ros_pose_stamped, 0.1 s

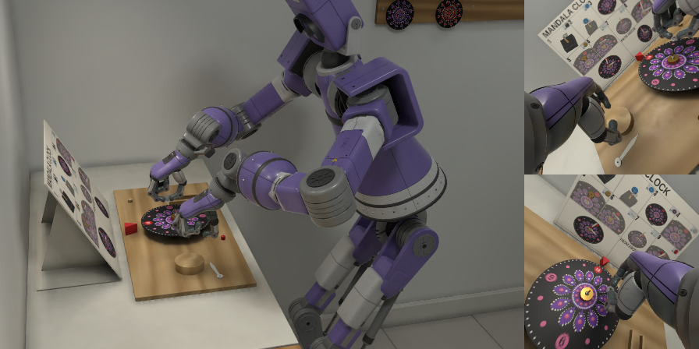R 484 -117 75, 0 0 -100, 100 2 0, 3, tips 17 33 107, 18 57 108, 7 45 65, -10 43 58. L 449 119 86, 0 0 -100, -96 27 0, 15, tips 17 -25 106, 17 -68 108, 6 -44 74, -10 -40 66. Base. Camera 727 1611 921, -26 -88 -40, -96 27 3
right_pose: {position: {x: 0.4845, y: -0.1173, z: 0.0753}, orientation: {x: 0.700, y: 0.714, z: 0.001, w: 0.000}}
right_gripper: {position: 0.0028}
right_thumb: {thumb_x: 0.0172, thumb_y: 0.0333, thumb_z: 0.1069}
right_index: {index_x: 0.0183, index_y: 0.0575, index_z: 0.1081}
right_middle: {middle_x: 0.0068, middle_y: 0.0447, middle_z: 0.0649}
right_ring: {ring_x: -0.0098, ring_y: 0.0426, ring_z: 0.0576}
left_pose: {position: {x: 0.4488, y: 0.1193, z: 0.0858}, orientation: {x: 0.604, y: -0.797, z: -0.001, w: 0.001}}
left_gripper: {position: 0.0153}
left_thumb: {thumb_x: 0.0170, thumb_y: -0.0254, thumb_z: 0.1063}
left_index: {index_x: 0.0174, index_y: -0.0675, index_z: 0.1076}
left_middle: {middle_x: 0.0064, middle_y: -0.0439, middle_z: 0.0741}
left_ring: {ring_x: -0.0099, ring_y: -0.0400, ring_z: 0.0656}
base: {forward: 0.0000, left: 0.0000, turn_left: 0.000}

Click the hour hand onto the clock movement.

right_pose: {position: {x: 0.4699, y: -0.0867, z: 0.0752}, orientation: {x: 0.699, y: 0.715, z: -0.001, w: -0.001}}
right_gripper: {position: 0.0002}
right_thumb: {thumb_x: 0.0181, thumb_y: 0.0423, thumb_z: 0.1019}
right_index: {index_x: 0.0203, index_y: 0.0485, index_z: 0.1031}
right_middle: {middle_x: 0.0068, middle_y: 0.0446, middle_z: 0.0637}
right_ring: {ring_x: -0.0098, ring_y: 0.0424, ring_z: 0.0565}
left_pose: {position: {x: 0.4489, y: 0.1190, z: 0.0857}, orientation: {x: 0.604, y: -0.797, z: -0.001, w: 0.001}}
left_gripper: {position: 0.0185}
left_thumb: {thumb_x: 0.0170, thumb_y: -0.0204, thumb_z: 0.1063}
left_index: {index_x: 0.0174, index_y: -0.0655, index_z: 0.1076}
left_middle: {middle_x: 0.0064, middle_y: -0.0440, middle_z: 0.0740}
left_ring: {ring_x: -0.0099, ring_y: -0.0401, ring_z: 0.0655}
base: {forward: -0.0001, left: -0.0001, turn_left: 0.000}
